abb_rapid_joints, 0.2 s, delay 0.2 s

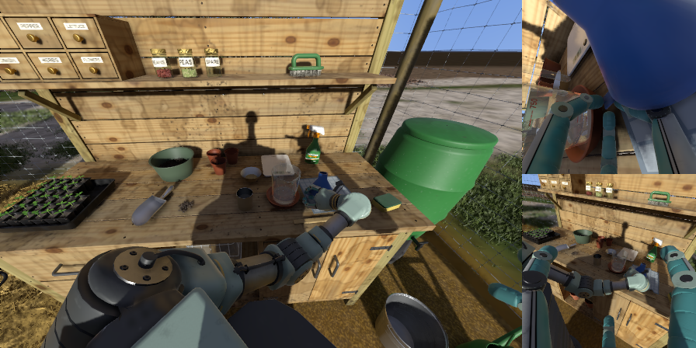R joints 60 32 1 144 -113 100 -72, 343 -86 402, 31 93 -21, 84 -38 -40, 142, tips 0 -82 147, 71 41 147, -71 41 147. L joints 46 -8 -13 60 86 116 -86, 659 278 26, 29 81 -51, 71 -54 -45, 18, tips 0 17 146, 15 -9 146, -15 -8 147. Torso joints 407. Camera 93 57 558, 61 54 -58, 66 -75 0
T_ROB_R: MoveAbsJ [60.1,32.5,0.5,144.0,-113.0,99.8,-71.5], vmax, fine, tool0;
T_ROB_R: g_MoveTo 142.1;
T_ROB_R: Set_thumb [0.0,-81.8,146.7];
T_ROB_R: Set_index [70.7,40.8,146.7];
T_ROB_R: Set_middle [-70.7,40.8,146.7];
T_ROB_L: MoveAbsJ [46.2,-7.9,-12.6,59.5,86.1,116.1,-85.8], vmax, fine, tool0;
T_ROB_L: g_MoveTo 18.0;
T_ROB_L: Set_thumb [0.0,16.8,146.2];
T_ROB_L: Set_index [15.0,-8.8,146.5];
T_ROB_L: Set_middle [-14.6,-8.3,146.9];
Set_torso [406.8];

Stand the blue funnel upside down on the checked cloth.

T_ROB_L: MoveAbsJ [43.0,-9.5,-12.1,65.5,82.5,119.3,-88.7], vmax, fine, tool0;
T_ROB_L: g_MoveTo 17.7;
T_ROB_L: Set_thumb [0.0,16.7,146.2];
T_ROB_L: Set_index [14.8,-8.6,146.4];
T_ROB_L: Set_middle [-14.2,-7.5,146.1];
